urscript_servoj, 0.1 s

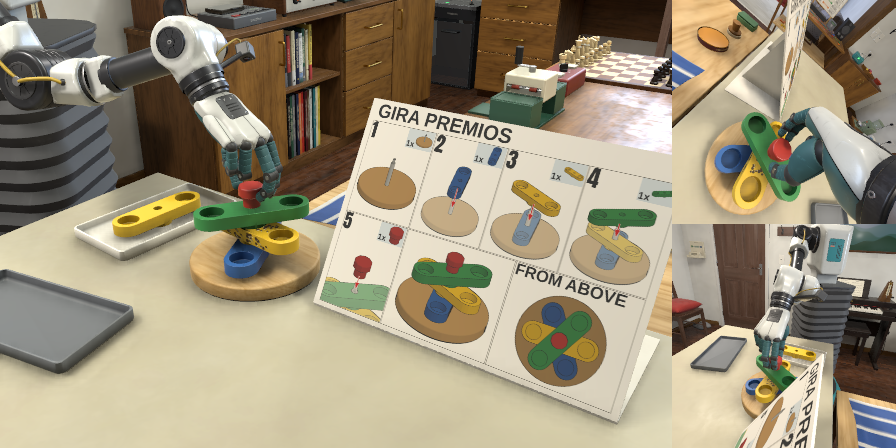R joints 38 14 71 -4 -75 26, 615 -395 138, 0 1 -100, 86 -52 0, 43, tips 16 18 124, 24 76 125, 6 76 125, -10 40 62, -21 39 56. Torso joints 378. Base. Camera 885 -1313 544, -14 89 -44, 99 15 0
servoj([0.6638, 0.2481, 1.2427, -0.0680, -1.3092, 0.4512])
rq_move(141)
set_thumb([0.016, 0.018, 0.124])
set_index([0.024, 0.076, 0.125])
set_middle([0.006, 0.076, 0.125])
set_ring([-0.010, 0.040, 0.062])
set_little([-0.021, 0.039, 0.056])
set_torso([0.378])
set_base([0.000, 0.000, 0.0000])

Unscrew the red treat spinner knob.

servoj([0.7650, 0.1464, 1.0346, -0.4263, -1.4081, 0.9671])
set_index([0.023, 0.076, 0.125])
set_middle([0.006, 0.075, 0.125])
set_ring([-0.010, 0.040, 0.064])
set_little([-0.021, 0.039, 0.059])
